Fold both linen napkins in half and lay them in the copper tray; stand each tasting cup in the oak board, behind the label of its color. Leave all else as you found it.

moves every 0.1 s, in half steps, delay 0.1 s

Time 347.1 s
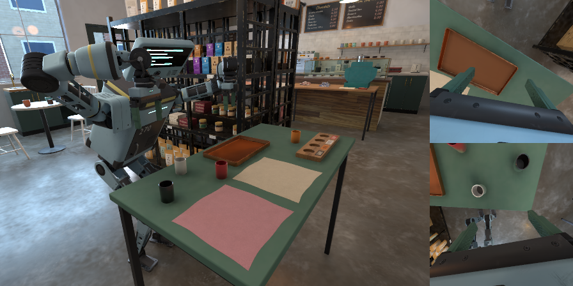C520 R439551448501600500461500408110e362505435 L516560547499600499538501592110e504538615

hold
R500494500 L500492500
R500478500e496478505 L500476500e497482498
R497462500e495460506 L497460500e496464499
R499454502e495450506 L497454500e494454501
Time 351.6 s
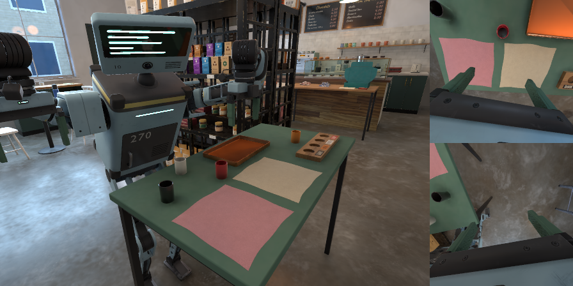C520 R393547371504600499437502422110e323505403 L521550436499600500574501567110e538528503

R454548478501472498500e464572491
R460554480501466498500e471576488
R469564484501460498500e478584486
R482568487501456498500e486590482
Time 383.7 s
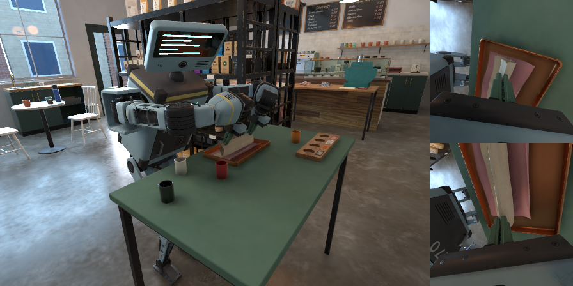C520 R510593497465589529569545443002e469546433 L542594536464589528569545444002e565543597

R532540471508498513500 L537540475510500510500e506520452
R529534475507500510500 L533536477508500509500
R525530477506500509500 L529530482508500506500
R519522482 L522520487505500504500
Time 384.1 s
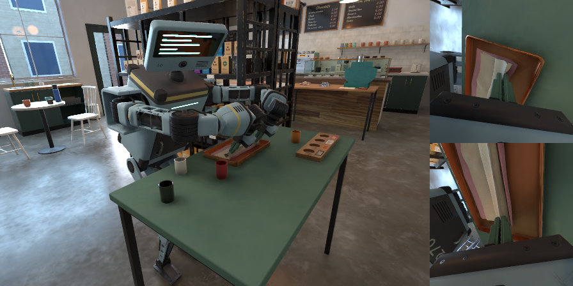C520 R516601491458584535565555447002e472553437 L549602531457584534564555447002e566547588

R512514487500500503515 L516514492504500501513
R506506492500500503513 L508508496
hold
hold
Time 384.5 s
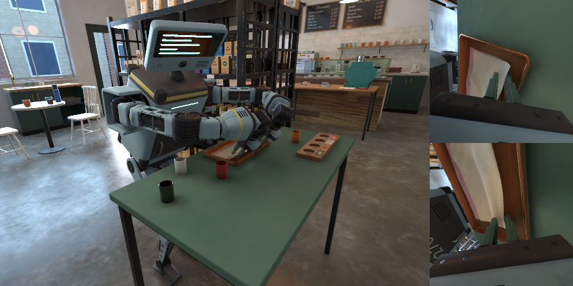C520 R519604488456582537563558448015e473555440 L552604529455582537564558449015e567549584

hold
R500502500 L500500500
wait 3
R500500500498500496500 L501500498497500498500
R503500500494500491500 L502502497493500492500
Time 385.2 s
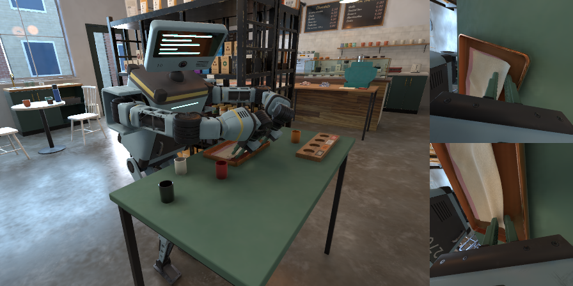C520 R519604488455582537563558448015e473555440 L552604529456582537564557449015e567549584

R504502498488500486500e496480489 L505502496488500486500
R506502495485500481500 L506502495485500481500
R508502493481500475500 L506500495480500477500
R509502492479500471500 L508500493478500473500
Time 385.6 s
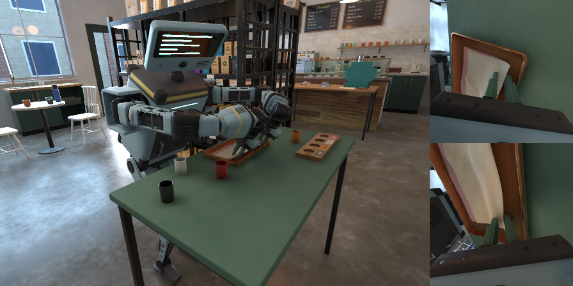C520 R520604488464588530568547444015e472552438 L553605528464588530569547444015e566548587

R509494492479500471500 L510494493478500473500e496484532
R509482492481500473500 L509484492479502474500e495480529
R502468487483500477500 L497474490481500478500
R495454481485500481500e483450482 L484470488485500481500
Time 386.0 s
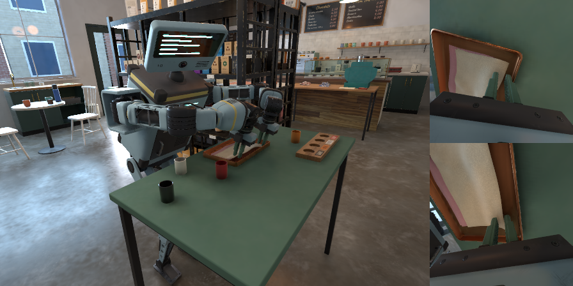C520 R522603486482597515575523438015e470545434 L555603526482597515575523438015e566545594

R482440471486500485500e472444474 L465472483488500483500
R470434460488500486500 L446478479488500486500
R460436450491500488500 L431492475490500490500
R456442446493500492500 L423508472493500492500
